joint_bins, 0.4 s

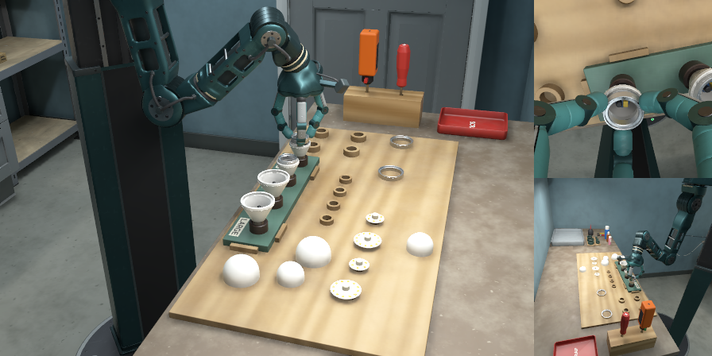R joints -53 2 131 26 -101 150, 231 278 96, 0 -1 -100, 9 -100 1, 33, tips 0 -25 152, 22 13 152, -21 12 152. Torso joints 719. Base. Camera 1313 -286 642, -81 36 -47, 42 91 -3

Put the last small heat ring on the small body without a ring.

128 126 126 128 132 126 60 128 122 130 135 132 130 121 132 131 128 128 128 128
